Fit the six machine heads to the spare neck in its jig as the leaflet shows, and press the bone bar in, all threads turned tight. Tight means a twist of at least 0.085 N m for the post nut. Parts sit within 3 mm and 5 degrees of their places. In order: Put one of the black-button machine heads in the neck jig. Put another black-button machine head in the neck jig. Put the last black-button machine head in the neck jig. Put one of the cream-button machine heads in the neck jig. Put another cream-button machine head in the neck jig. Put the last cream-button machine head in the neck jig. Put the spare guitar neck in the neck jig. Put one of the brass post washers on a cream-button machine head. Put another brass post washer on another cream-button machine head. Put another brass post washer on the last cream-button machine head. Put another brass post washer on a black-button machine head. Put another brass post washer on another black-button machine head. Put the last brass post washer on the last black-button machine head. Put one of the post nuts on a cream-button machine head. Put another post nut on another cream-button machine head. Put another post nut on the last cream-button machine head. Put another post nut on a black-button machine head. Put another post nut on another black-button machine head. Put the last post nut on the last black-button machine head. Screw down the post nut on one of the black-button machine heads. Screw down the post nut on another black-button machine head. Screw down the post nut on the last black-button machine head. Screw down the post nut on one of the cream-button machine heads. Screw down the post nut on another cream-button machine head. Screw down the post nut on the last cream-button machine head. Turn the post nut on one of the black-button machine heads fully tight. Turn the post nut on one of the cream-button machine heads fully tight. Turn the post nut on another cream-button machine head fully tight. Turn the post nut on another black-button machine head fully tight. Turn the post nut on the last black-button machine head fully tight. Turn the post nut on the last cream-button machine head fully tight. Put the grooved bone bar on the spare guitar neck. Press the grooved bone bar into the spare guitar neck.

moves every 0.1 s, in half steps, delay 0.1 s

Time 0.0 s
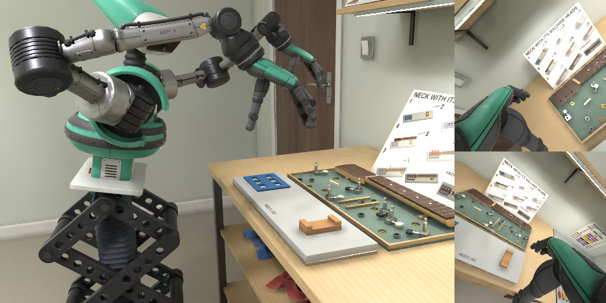C514 R530538457500600500599500513096t515488623i521606624m504606625r487607622l472604602e425503434 L565534588500600501401500485096t515512623i521394624m504394625r487393622l472396602e492524643

hold
B495501505
B482503518
B467506532
B458508540
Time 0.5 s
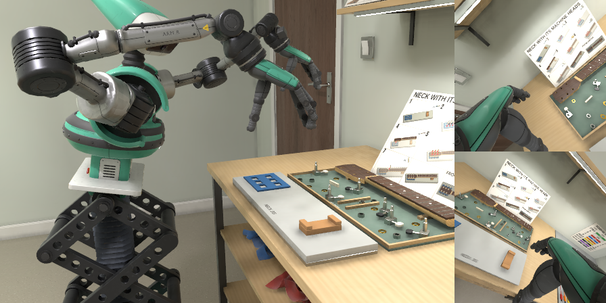C514 R529539462499600500598501518096t515488623i521606624m504606625r487607622l472604602e424503434 L558535594499600501402499480096t515512623i521394624m504394625r487393622l472396602e481524647

L484490502 B460507538
B471505528
R510506497
hold
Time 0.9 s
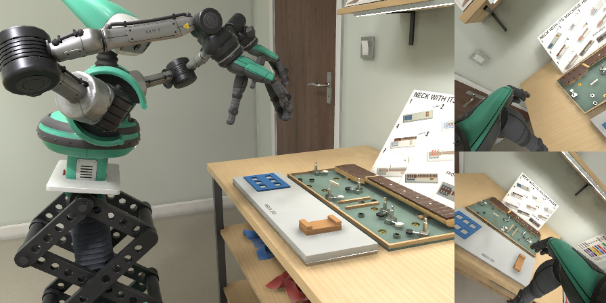C514 R520537471501600499597499525096t515488623i521606624m504606625r487607622l472604602e421503435 L538533605501600500404501473096t515512623i521394624m504394625r487393622l472396602e463524651

hold
hold
hold
hold
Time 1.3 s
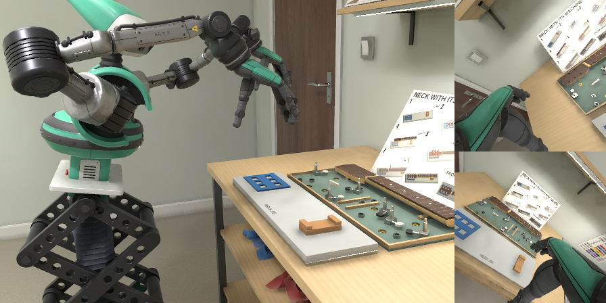C514 R523538471500600500597500525096t515488623i521606624m504606625r487607622l472604602e421503435 L541534605500600501404500473096t515512623i521394624m504394625r487393622l472396602e462524651

hold
hold
hold
hold
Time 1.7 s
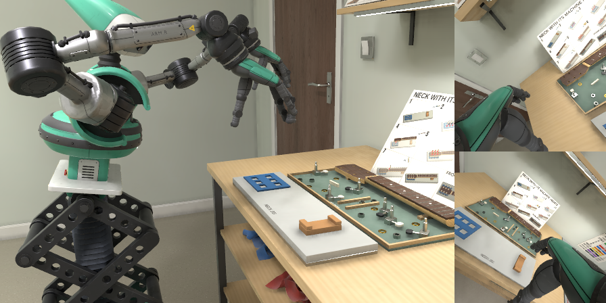C514 R523538471500600500597500525096t515488623i521606624m504606625r487607622l472604602e421503435 L541534605500600501404500473096t515512623i521394624m504394625r487393622l472396602e462524651

hold
R500508500e507520495 L500510500e509526495
R504528501e513550492 L504530500e523564489
R506548501500500502500e515572492 L506552501500500502500e532598486
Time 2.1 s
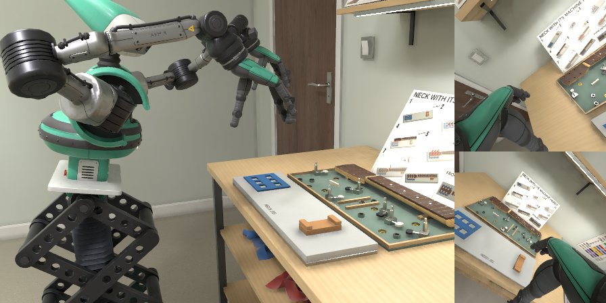C514 R522540471501600500597500525096t515488623i521606624m504606625r487607622l472604602e422507434 L540536605500600500404500473096t515512623i521394624m504394625r487393622l472396602e464529651

R506558501e512576497 L506562501e532606486
R502554502e508570501 L502556502e531596488
R498546500498500500500e504566503 L498546500500500500500e529586488
R496538499e503564506 L496536500e531582486
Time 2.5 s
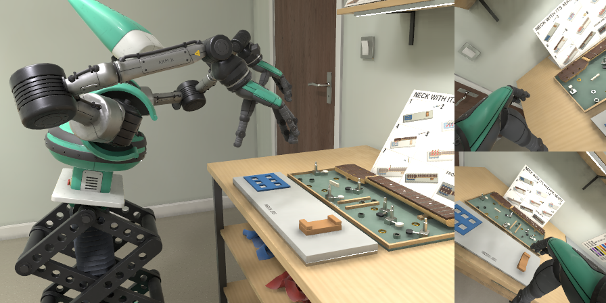C514 R523551471499600500597501525096t515488623i521606624m504606625r487607622l472604602e424518434 L541547605499600500404500473096t515512623i521394624m504394625r487393622l472396602e468545649

R496530499e503566506 L496528499e534576482
R496518499502500500500e502558504 L496514499500500498500e530556482
R496502499502500498500e502534502 L496498499
hold
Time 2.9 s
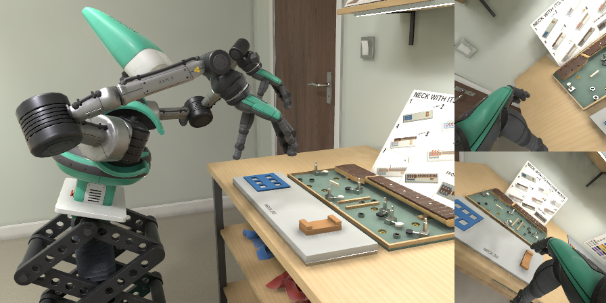C514 R523556471500600500597500525096t515488623i521606624m504606625r487607622l472604602e424533435 L541552605500600500404500473096t515512623i521394624m504394625r487393622l472396602e475561645

hold
hold
hold
hold
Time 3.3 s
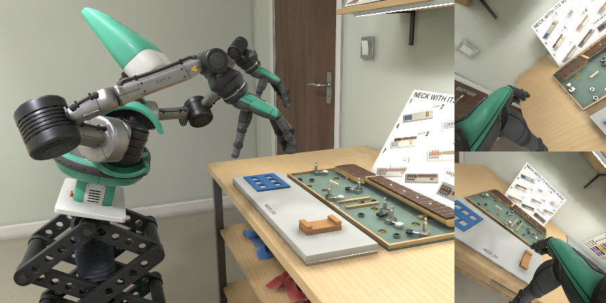C514 R522555471501600500597499525096t515488623i521606624m504606625r487607622l472604602e424532435 L540551605500600500404500473096t515512623i521394624m504394625r487393622l472396602e475560645

Ri499500500m500493500r500499500
Ri497500500m500467494r500480501l501492504
Ri495500500m501445473r501448487l503463506
Ri495500500m502449457r502437457l507439486
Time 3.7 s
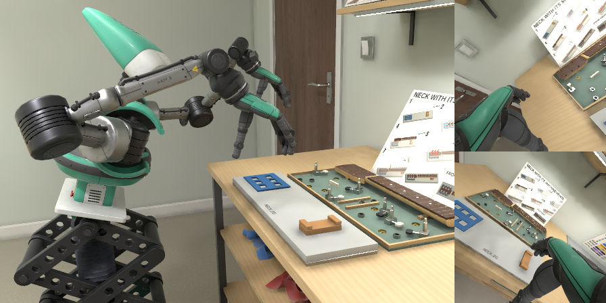C514 R522556471501600500597499525085t515488623i518605624m504571618r488582621l473591608e424532435 L540551605500600500404500473096t515512623i521394624m504394625r487393622l472396602e475560645

Rm502472461r502458447l506447460
Rr502486461l505473456
Rm500497492r501499487l501496474
Rm500500494r500500498l500500491
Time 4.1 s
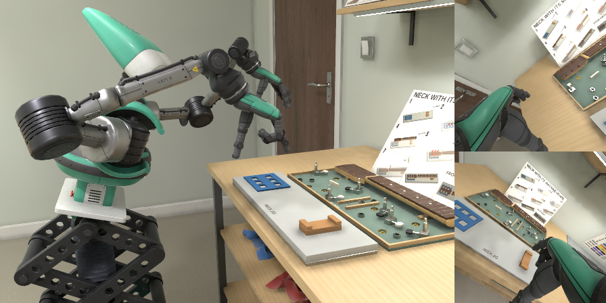C514 R522556471501600500597500525072t515488623i515605624m506544579r490540569l479538567e424532435 L540551605500600500404500473096t515512623i521394624m504394625r487393622l472396602e475560645

Rr500500498
R500502502r500501497l500500498
R503506508502500502500r500500498l500500498e511510495
R508516515506500503500r500500499e523526487
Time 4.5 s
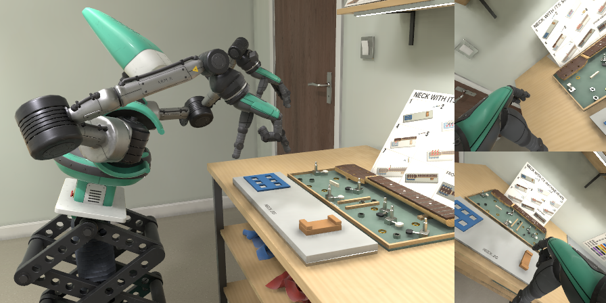C514 R522556471501600500597499525072t515488623i515605624m506544574r490540567l479538562e424532435 L540551605500600500404500473096t515512623i521394624m504394625r487393622l472396602e475560645

R515524526511500507500r500500499l500500498e542540481
R521532540511500507500e558548481
R525534557511500509500l500501499e576554482
R527532573509500507500e587558487
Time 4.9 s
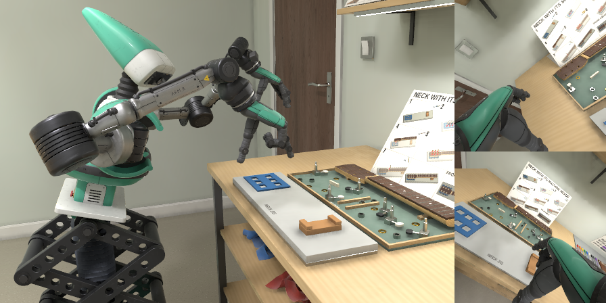C514 R525561478496600507597502525072t515488623i515605624m506544574r490540566l478539560e432539432 L540551605500600500404500473096t515512623i521394624m504394625r487393622l472396602e475560645

R531526587505498505500e604552497
R530518597500498504500e612540506
R527510603496498500500e617524518
R521500602494498497500
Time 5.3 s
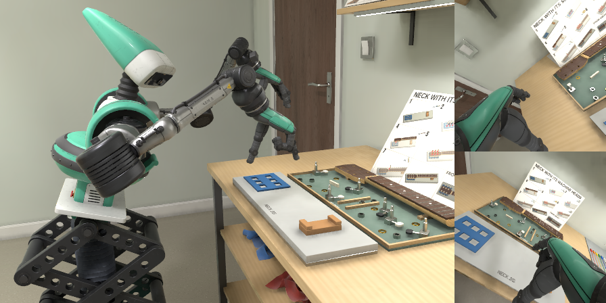C514 R532566495492599510596505526072t515488623i515605624m506544574r490540566l478539560e451549430 L540551605500600500404500473096t515512623i521394624m504394625r487393622l472396602e475560645

R514494595491498493500
R510490583489500491500e583490536 Le500500500
R508488567489500489500e566482532
R504486550491500491500e547478524
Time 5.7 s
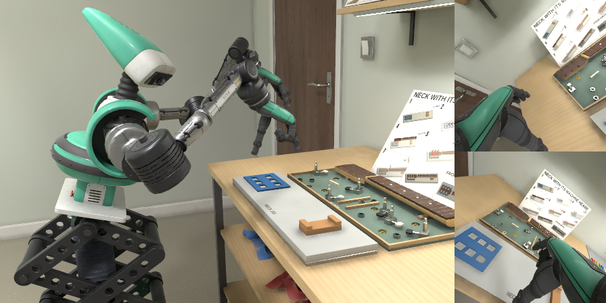C514 R535565513496600503596503526072t515488623i515605624m506544574r490540566l478539560e472550437 L540551605500600500404500473096t515512623i521394624m504394625r487393622l472396602e475560645

R500494532495500495500
R500496514
R500498504500500498500
hold
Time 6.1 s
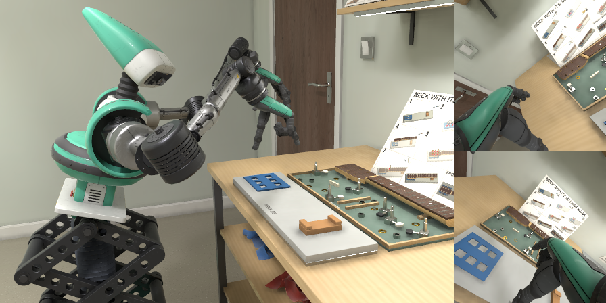C514 R536564519500600500597500526072t515488623i515605624m506544574r490540566l478539560e478547441 L540551605500600500404500473096t515512623i521394624m504394625r487393622l472396602e475560645

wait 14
R498500500
hold
hold
hold
hold
hold
hold
hold
hold
hold
R513498494 L492500503
R529498486500498500500t500503501i500492502 L481500508e489494522
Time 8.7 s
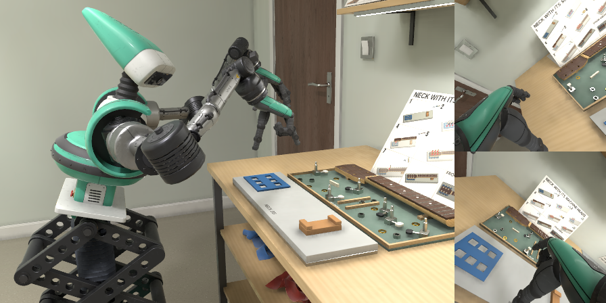C514 R536564519500600500597500526072t515488623i515605624m506544574r490540566l478539560e478547441 L540551605500600500404500473096t515512623i521394624m504394625r487393622l472396602e475560645

R557500473500494500500t500508502i500486502 L462500519e475488541
R582500462500490500500t500511501i500484501 L445498529e461482559
R607504452500488500500t500512501i500488500 L424498538e448482569
R620512447500486498500t500510500i500490500 L411498543500500502500e437484574
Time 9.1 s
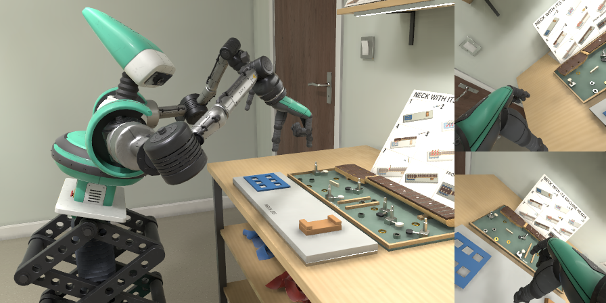C514 R551564511499600500595501532052t515499625i515588625m506544574r490540566l478539560e480548442 L530551610501600500404501473096t515512623i521394624m504394625r487393622l472396602e468558656

R626526444500486498500t500510500i500488500 L401498549e423478576
R626540442500486498500t500510500i500488500 L399498549e407470578
R626556442500486498500t500510500i500488500 L397498549e393462576
R626566442500486498500t500509500i500489500 L397498549e379460568
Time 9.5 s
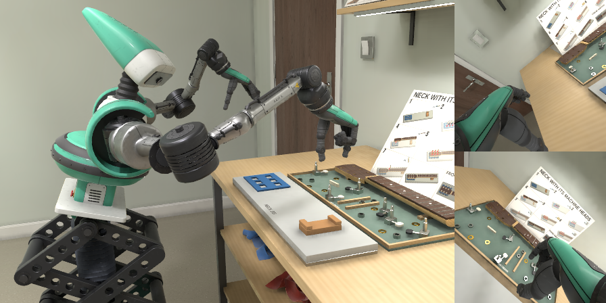C514 R573570501499600500592501540035t515510625i515576626m506544574r490540566l478539560e485549445 L513551619501600501404501473096t515512623i521394624m504394625r487393622l472396602e455555668

R616564447500488498500t500509500i500494500 L399498549500500502500e368464559
R601552453501490496500t500509500i500496500 L403496546e367470545
R572538467500492496500t500511500 L414498541
R548522478t500508498i501489497m500500499r500500499l501500499 L430498535
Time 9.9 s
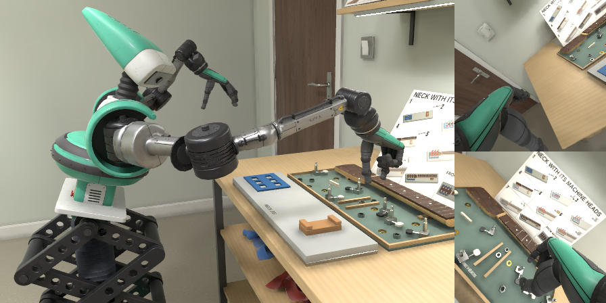C514 R595582490499600501588500548020t515521625i515568626m506544574r490540566l478539560e496551455 L493551628501600501404501473096t515512623i521394624m504394625r487393622l472396602e430547680

R525508491t500502500i500499500m500500501r500501500l501500500 L453498524
R510504497500500498500t500501500m500500501r500500501 L469498514
Rm500500501r500500501 L485498506
hold
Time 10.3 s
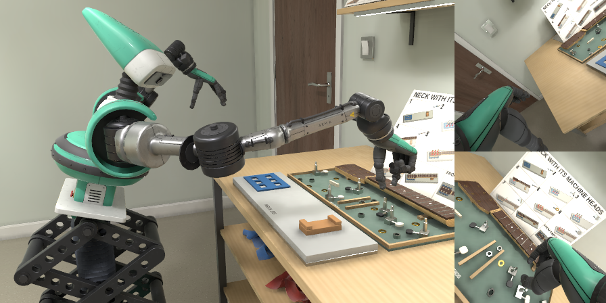C514 R600584489500600500587500549014t515526625i516566626m506544575r490540566l479539560e499552460 L484551632501600501404501473096t515512623i521394624m504394625r487393622l472396602e415548682

Rt500501500
hold
hold
R497504504
R495514509
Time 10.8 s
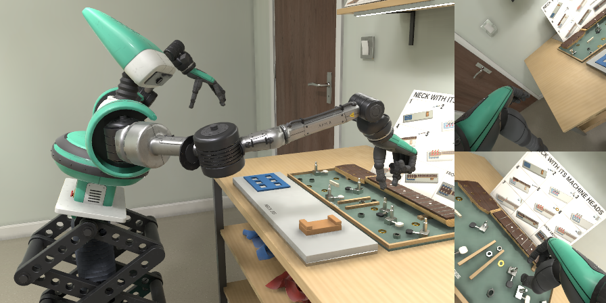C514 R600584489500600500587500549013t515527625i516566626m506544575r490540566l479539560e499552459 L484551632500600501404500473096t515512623i521394624m504394625r487393622l472396602e415548682

R493530511
R494542513
R495548509
R499548504t500504500i500496500
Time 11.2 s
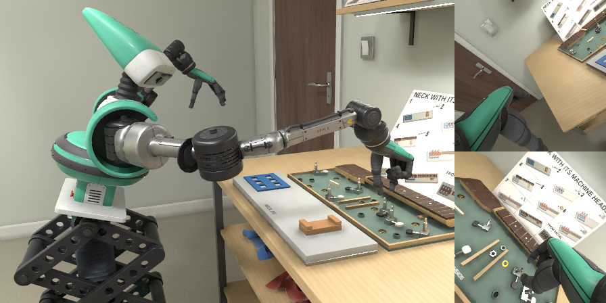C514 R598590491500600500587500549013t515527625i516566626m506544575r490540566l479539560e498555458 L484551632500600501404500473096t515512623i521394624m504394625r487393622l472396602e415548682

R500536498t500506500i500494500
R500524500i500494500
Rt499505500i500493500
Rt500505500i501494500
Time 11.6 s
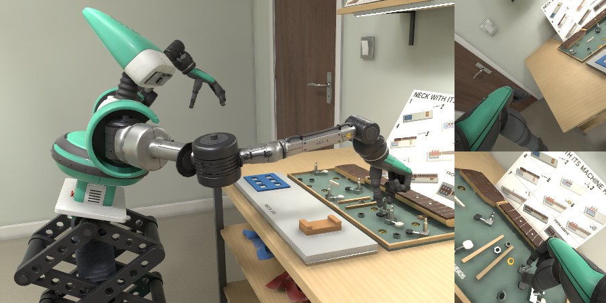C514 R599597491500600500587500549006t515532625i516561626m506544575r490540566l479539560e498557458 L484551632500600501404500473096t515512623i521394624m504394625r487393622l472396602e416548682

Rt500505500i501493500
Rt500505499i501493499
Rt500503499i500495498r500500499
Rt500508497i501492496m500500497r500500497l500500498
